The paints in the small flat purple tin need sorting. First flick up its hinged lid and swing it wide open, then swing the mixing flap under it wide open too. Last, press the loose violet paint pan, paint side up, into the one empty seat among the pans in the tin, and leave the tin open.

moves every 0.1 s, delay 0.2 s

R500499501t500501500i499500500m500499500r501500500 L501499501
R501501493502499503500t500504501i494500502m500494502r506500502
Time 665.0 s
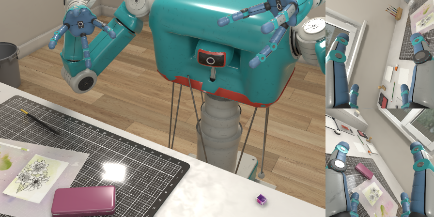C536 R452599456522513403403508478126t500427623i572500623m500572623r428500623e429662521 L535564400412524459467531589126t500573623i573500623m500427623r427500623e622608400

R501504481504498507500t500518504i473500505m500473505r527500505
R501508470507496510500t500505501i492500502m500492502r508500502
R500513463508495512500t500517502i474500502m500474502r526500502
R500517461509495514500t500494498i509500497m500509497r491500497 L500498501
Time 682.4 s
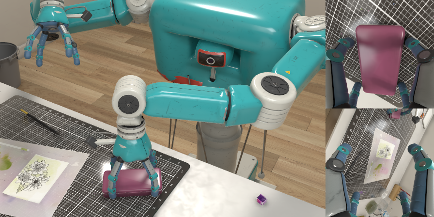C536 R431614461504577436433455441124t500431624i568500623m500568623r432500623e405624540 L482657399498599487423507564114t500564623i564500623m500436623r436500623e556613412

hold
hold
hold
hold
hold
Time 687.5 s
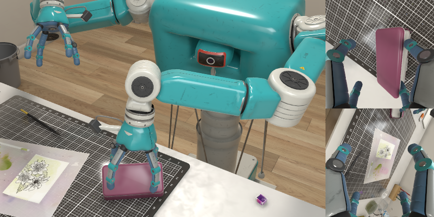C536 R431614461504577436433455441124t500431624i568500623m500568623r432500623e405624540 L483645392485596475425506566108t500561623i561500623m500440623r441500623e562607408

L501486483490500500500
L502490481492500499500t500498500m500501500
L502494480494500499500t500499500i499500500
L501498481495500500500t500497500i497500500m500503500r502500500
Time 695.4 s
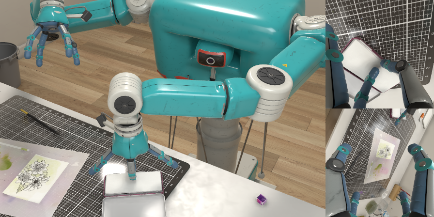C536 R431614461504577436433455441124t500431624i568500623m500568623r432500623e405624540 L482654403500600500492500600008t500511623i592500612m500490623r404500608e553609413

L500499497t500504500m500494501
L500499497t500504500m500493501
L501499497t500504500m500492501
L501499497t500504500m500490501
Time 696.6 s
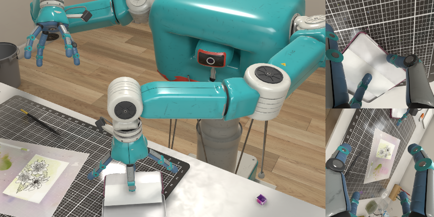C536 R431614461504577436433455441124t500431624i568500623m500568623r432500623e405624540 L482655399500600501492499600044t500526623i592500612m500469622r404500608e553608414

L501499497501500501500t500506500m500494501
L501499497502500501500m500502501
L501500497503500500500t500506500m500501501
L500500497503500500500t500504500m500502500
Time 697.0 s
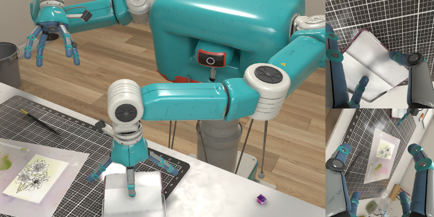C536 R431614461504577436433455441124t500431624i568500623m500568623r432500623e405624540 L482655397499600501492498600060t500533623i592500612m500460623r404500608e552608414

L500500497503500500500t500505500m500498500
L501500497503500500500t500504500m500497500
L501500498t500504500m500495500
L500500497502500500500t500504500m500493501
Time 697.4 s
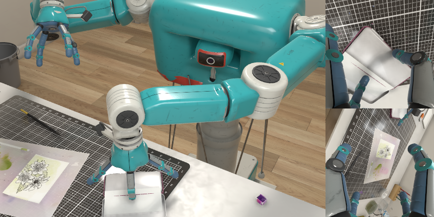C536 R431614461504577436433455441124t500431624i568500623m500568623r432500623e405624540 L482655396499600506492494599064t500539623i592500612m500462623r404500608e551608415

L500500497502500500500t500504500m500493501
L501500497t500505500m500492500
L501500497m500493500
hold
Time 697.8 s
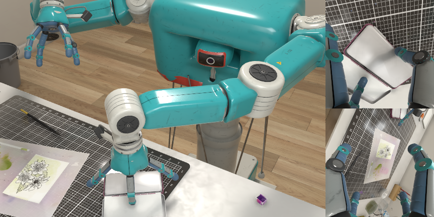C536 R431614461504577436433455441124t500431624i568500623m500568623r432500623e405624540 L482655394499600508492491599075t500544623i592500612m500455623r404500608e550608416

L500498500m500498500
L500494501
L500489501m500501500
L500483505496500500500m500502500
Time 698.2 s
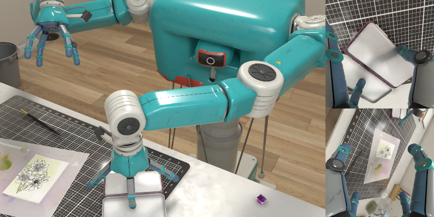C536 R431614461504577436433455441124t500431624i568500623m500568623r432500623e405624540 L482656394499600509492491599083t500546623i592500612m500450623r404500608e550608417

L501482508492500500500m500503500
L501488506493500500500
L501495503
hold
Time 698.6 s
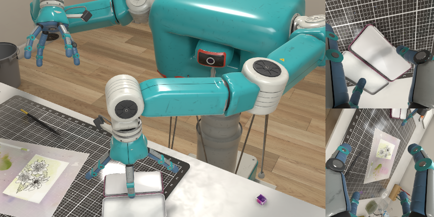C536 R431614461504577436433455441124t500431624i568500623m500568623r432500623e405624540 L482650395500600501492499600081t500546623i592500612m500452623r404500608e551605415

hold
Li503500497
Lt500504501m500496501
Lt500513502m500488502
Lt500520501m500480501
Lt500518500m500479499
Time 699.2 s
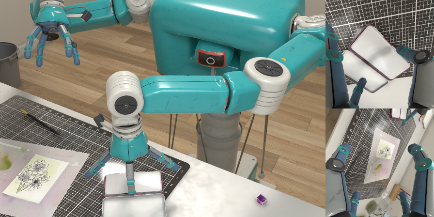C536 R431614461504577436433455441124t500431624i568500623m500568623r432500623e405624540 L482649396500600500492500600082t500547624i592500612m500452623r404500608e552605415

Lt500513498
Lt500507498
hold
hold
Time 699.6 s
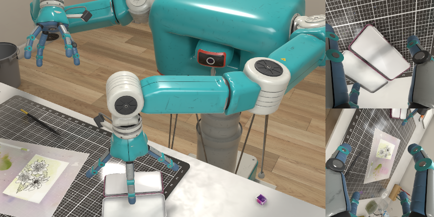C536 R431614461504577436433455441124t500431624i568500623m500568623r432500623e405624540 L482649396500600500492500600126t500569624i592500612m500430624r404500608e552605415

L500492502496500500500t500496500i505500496m500504500
L500487504491500499500t500487500m500512500
L501492509487500499500
L501502512486500499500t500490500m500510499
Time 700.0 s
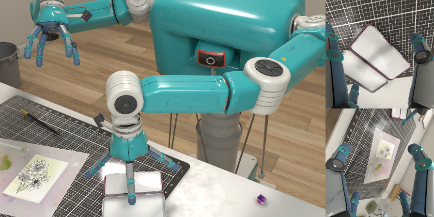C536 R431614461504577436433455441124t500431624i568500623m500568623r432500623e405624540 L482648396500600498492502600126t500572623i592500612m500429624r404500608e552604415

L500509509489500499500t500494500m500510499
L500510505492500500500t500495500m500510500
L501506503495500500500t500495500m500511500
Lt500494500m500512499
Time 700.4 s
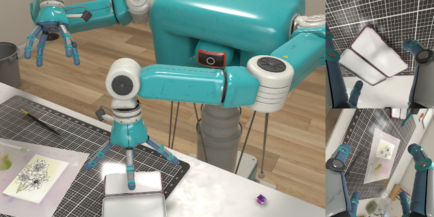C536 R431614461504577436433455441124t500431624i568500623m500568623r432500623e405624540 L482648399502598480492520598101t500558623i596500609m500443623r404500608e553603414

Lt500493500m500511496
Lt500492500m500505499
Lt500492500m500505497
Lt500493498
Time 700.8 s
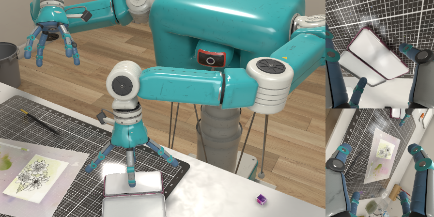C536 R431614461504577436433455441124t500431624i568500623m500568623r432500623e405624540 L482650399502597476492524597080t500550623i596500609m500457622r404500608e554604413

Lt500496497m500502499
Lt500492499i499500500m500513496r502500502
Lt500498498i500500499m500500499r499500500
Lt500493499i500500499m500508498r501500501
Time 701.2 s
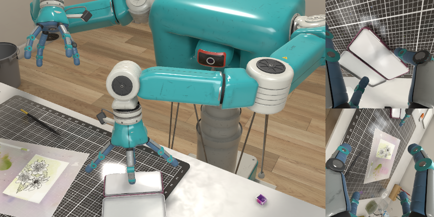C536 R431614461504577436433455441124t500431624i568500623m500568623r432500623e405624540 L482650399502597476492524597066t500541622i596500609m500462619r404500608e554604413

Lt500486495i499500501m500515494r503500503
Lt500501498i502500498m500495501r499500499
Lr498500498
Li503500497r498500498
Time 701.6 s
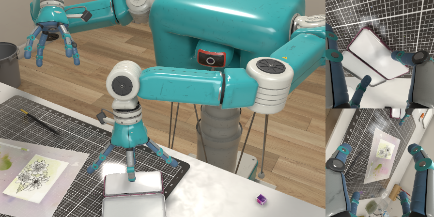C536 R431614461504577436433455441124t500431624i568500623m500568623r432500623e405624540 L482650399502597476492524597047t500532620i592500612m500472617r405500610e554604413

Li502500498
Li504500496
hold
hold
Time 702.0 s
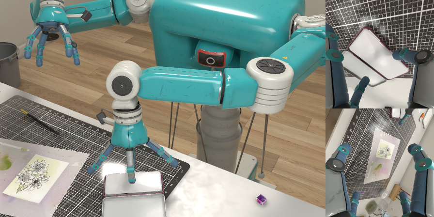C536 R431614461504577436433455441124t500431624i568500623m500568623r432500623e405624540 L482650399502597476492524597062t500538619i591500613m500462619r404500609e553604413

hold
L500505500
L500511500
L500513500
L501510500
L501506495
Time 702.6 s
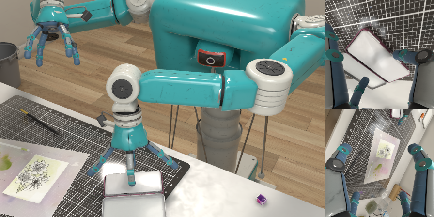C536 R431614461504577436433455441124t500431624i568500623m500568623r432500623e405624540 L482653399502597476492524597063t500538618i592500612m500462619r404500609e553605413

L501501491
L501499493501500500500
L500499497502500500500
L500499501507500501500
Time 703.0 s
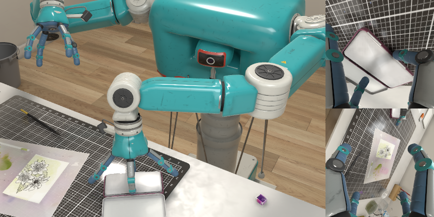C536 R431614461504577436433455441124t500431624i568500623m500568623r432500623e405624540 L482656397502597476492524597063t500538618i592500612m500462619r404500609e554607413

L500499504511500501500
L501499503508500500500
hold
hold
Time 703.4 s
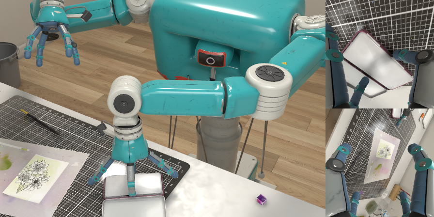C536 R431614461504577436433455441124t500431624i568500623m500568623r432500623e405624540 L482657397501599485492515599063t500538618i592500612m500462619r404500609e554608413

L500499501
hold
L500501501
L501503501
L501505501
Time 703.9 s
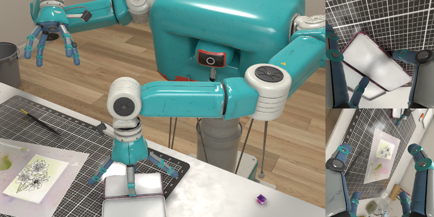C536 R431614461504577436433455441124t500431624i568500623m500568623r432500623e405624540 L482657397501599488492512599063t500538618i592500612m500462619r404500609e553608414

L500498500
hold
hold
L501498501
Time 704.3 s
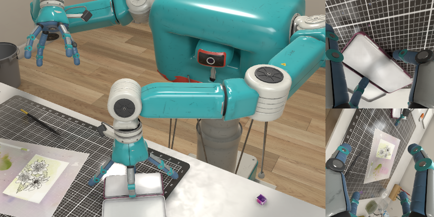C536 R431614461504577436433455441124t500431624i568500623m500568623r432500623e405624540 L482658397501599487492513599063t500538618i592500612m500461618r404500609e553608414

hold
hold
L501501501
L501503501t500498499m500505496
Lt500494495m500501500
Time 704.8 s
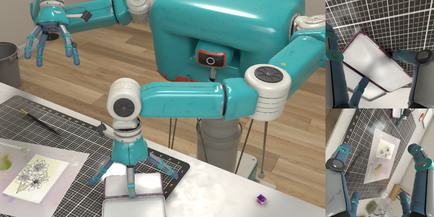C536 R431614461504577436433455441124t500431624i568500623m500568623r432500623e405624540 L482657397501599488492512599064t500538618i592500612m500461619r404500609e553608414

Lt500495495m500500501
L500500501
Lt500500502m500504499
Li503500498m500509497r503500502
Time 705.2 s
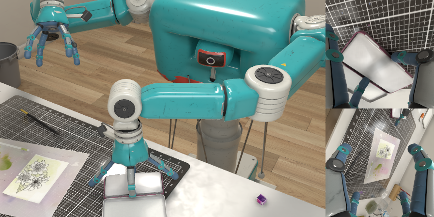C536 R431614461504577436433455441124t500431624i568500623m500568623r432500623e405624540 L482658397501599487492513599057t500534615i592500612m500463617r404500609e553609414

Lt500499503i501500499m500509497r505500504
Lt500496499i499500501m500508497r505500504
Lt500495498i498500502m500506498r504500503
Li496500503r504500503
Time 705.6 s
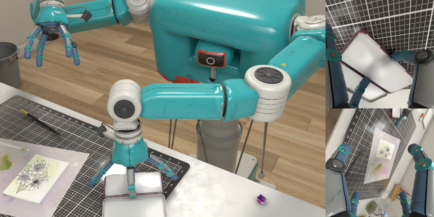C536 R431614461504577436433455441124t500431624i568500623m500568623r432500623e405624540 L482658397501599487492513599056t500535617i593500611m500466616r406500610e553609414

Li498500502r504500503
Lr504500503
Li498500501r504500503
hold
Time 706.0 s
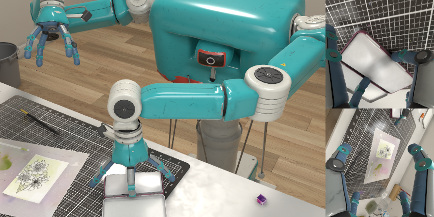C536 R431614461504577436433455441124t500431624i568500623m500568623r432500623e405624540 L482658397501599488492512599055t500535616i590500614m500466615r412500615e553609414

L501499501496500500500
L501499502493500500500i497500502
L500497502491500500500
L500496502491500500500t500496498m500507497
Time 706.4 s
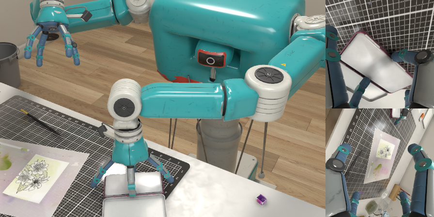C536 R431614461504577436433455441124t500431624i568500623m500568623r432500623e405624540 L482658397501599484492516598054t500534616i588500615m500467615r415500617e553609413

L500494504492500500500t500498499i501500499m500505498r497500498
L500492506494500500500t500501500i507500495m500501500r492500494
L500490507t500502501i510500492m500498501r490500492
L500489507500500500500t500501500i509500493r491500493
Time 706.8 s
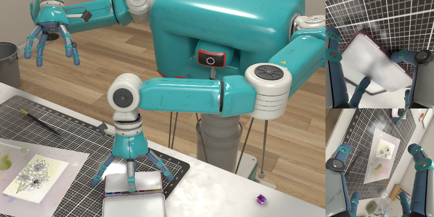C536 R431614461504577436433455441124t500431624i568500623m500568623r432500623e405624540 L482657398502596472492528596054t500534616i586500616m500467615r414500616e554607413

L500489508503500500500t500501500m500498501
L500488509505500500500
L500488509505500500500m500499500
L500487509505500500500
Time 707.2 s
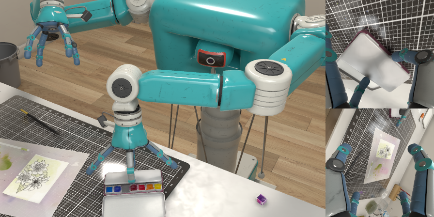C536 R431614461504577436433455441124t500431624i568500623m500568623r432500623e405624540 L481653401502596474492527596057t500535616i596500609m500464616r403500608e553605414

L500487511505500500500
L500486513505500500500
L500487514504500500500m500501499
L500489514503500500500
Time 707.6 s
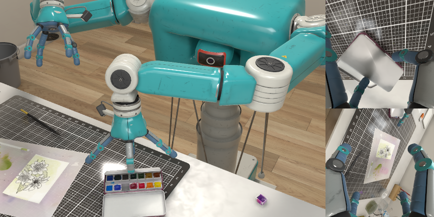C536 R431614461504577436433455441124t500431624i568500623m500568623r432500623e405624540 L481648406502598481492519598059t500535616i596500609m500463616r403500608e553603414

L499491515
L499492517m500501500
L500494519499500500500m500501500
L500497520498500500500
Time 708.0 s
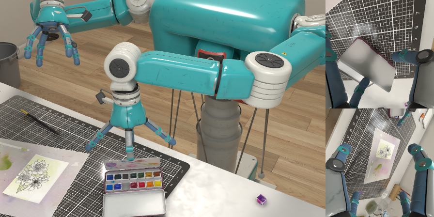C536 R431614461504577436433455441124t500431624i568500623m500568623r432500623e405624540 L481644412502599484492516598058t500535616i596500609m500464616r403500608e552601415

L499501520496500500500
L499504519494500500500
L500508518492500500500
L500511516491500499500
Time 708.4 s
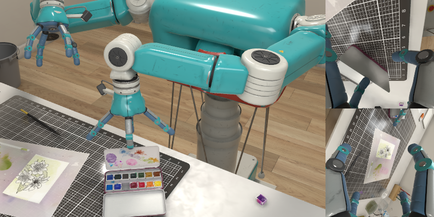C536 R431614461504577436433455441124t500431624i568500623m500568623r432500623e405624540 L480644420502598480492520598057t500536616i596500609m500465615r403500608e550600416

L500513514491500499500
L500510513491500500500
L500493511494500500500e495488507
L500476509e496479507
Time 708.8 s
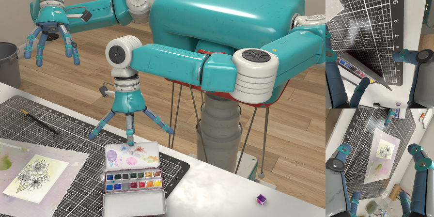C536 R431614461504577436433455441124t500431624i568500623m500568623r432500623e405624540 L480650426503595468492533594057t500536616i596500609m500465615r403500608e547601419

L500479506e499485504
Le501493501
hold
hold
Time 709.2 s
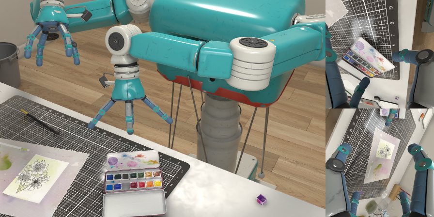C536 R431614461504577436433455441124t500431624i568500623m500568623r432500623e405624540 L479643429503593464492536593057t500536616i596500609m500465615r403500608e545596422

Lm500500501
Lt500505504m500495504
Lt500517508m500483508
Lt500528508m500471508
Lt500529503m500473504
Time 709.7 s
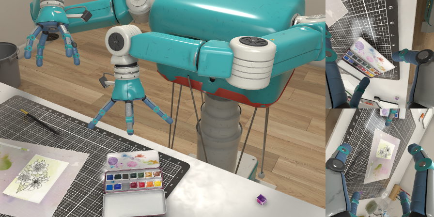C536 R431614461504577436433455441124t500431624i568500623m500568623r432500623e405624540 L479644429503593464492536593058t500536616i596500609m500464616r403500608e546595422

Lm500479500
Lt500510498m500490498
Lt500504499
hold
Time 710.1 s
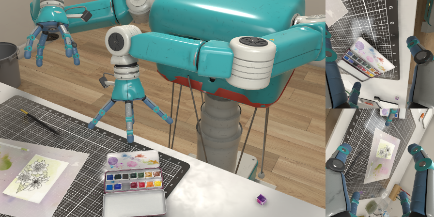C536 R431614461504577436433455441124t500431624i568500623m500568623r432500623e405624540 L479644429503593464492536593124t500569624i596500609m500432624r403500608e546595422

Lm500499500
L502498500500499500500t500495500m500504500
L507496497500495501500t500487500m500512500e503495497
L512494494501490502500t500488500e509489493
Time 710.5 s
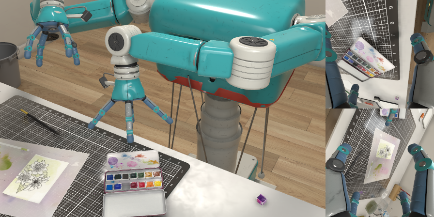C536 R431614461504577436433455441124t500431624i568500623m500568623r432500623e405624540 L479644429503593464492536593126t500573623i596500609m500428623r403500608e546595422

L517494491501485503500t500490500m500511500
L520495489501483503500t500493500m500511500
L522494489502482503500t500495500m500511500e517493486
L522495489502482503500t500495500m500511500e519488488
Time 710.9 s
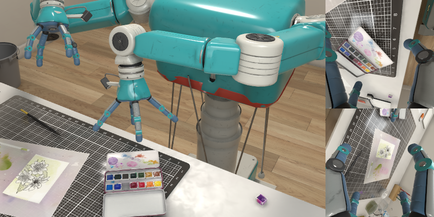C536 R431614461504577436433455441124t500431624i568500623m500568623r432500623e405624540 L484642426505594466479535591106t500559623i596500609m500440623r403500608e549592419

L522496489501482503500t500494500m500511500e518489489
L522497489501482503500t500493500m500511500
L522496488501482503500t500492500m500512500
L522496489502482503500t500492500m500512500
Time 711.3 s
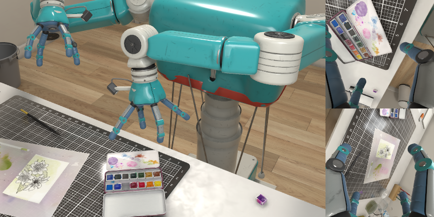C536 R431614461504576436433454441124t500431624i568500623m500568623r432500623e405624540 L492641422508595469457531584088t500553623i596500609m500452623r403500608e557588414

L522497489502482503500t500492500m500512500
L521498488501482503500t500490500m500512500
L521498488501482503500t500488500m500506500
L522498489501482503500t500488500m500505500
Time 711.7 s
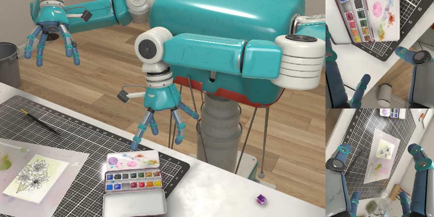C536 R431614461504577436433455441124t500431624i568500623m500568623r432500623e405624540 L503640417511596475432526568062t500542623i596500609m500467624r403500608e566588408

L522498489501482503500t500495500m500503499
L522499488502483503500t500491497i498500502m500516494r502500501
L522499488502483503500t500496500i501500500m500501500r501500500
L522499489501482503500t500492498i499500501m500509497r501500501
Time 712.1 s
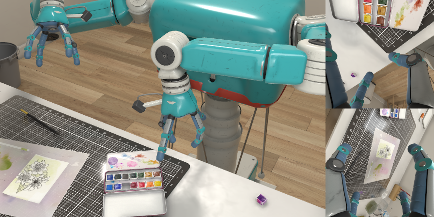C536 R431614461504577436433455441124t500431624i568500623m500568623r432500623e405624540 L511640413513597479416522550043t500530623i596500609m500474624r403500608e576588404

L522499489501482503500t500499501i500500499m500493502r498500499
L522500489501482503500i501500499
L522501488501482503500t500502501
L521501488502482503500i502500498m500497501
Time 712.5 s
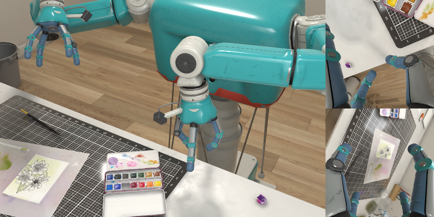C536 R431614461504577436433455441124t500431624i568500623m500568623r432500623e405624540 L522640407512598485404516524027t500523622i595500610m500482621r404500609e586588401

L521501489502482503500i503500498
L522502489501482503500
L522502489501482503500i502500498
L522503489501482503500i501500499
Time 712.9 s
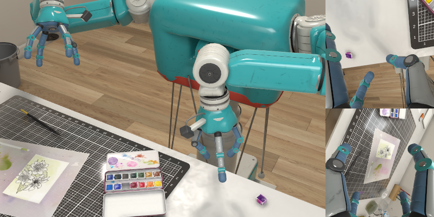C536 R431614461504577436433455441124t500431624i568500623m500568623r432500623e405624540 L531641402511599491401511498035t500524623i595500610m500475623r404500609e598590400

L522504489501483503500
L521505489501483504500
L521506489502482504500
L521507490502482503500
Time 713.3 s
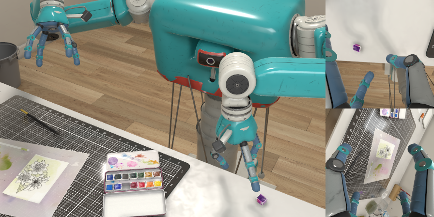C536 R431614461504577436433455441124t500431624i568500623m500568623r432500623e405624540 L540643397508600495404506472036t500525623i596500608m500475623r404500609e609591400

L520510490501482503500
L518511491501483503500
L514511493501486502500
L509509496501489502500
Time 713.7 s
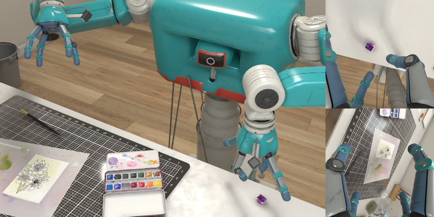C536 R431614461504577436433455441124t500431624i568500623m500568623r432500623e405624540 L549647393503600498415501447036t500525623i596500608m500475623r404500609e620593401

L504505498500494501500
L502501500
L501499501500500500500
hold
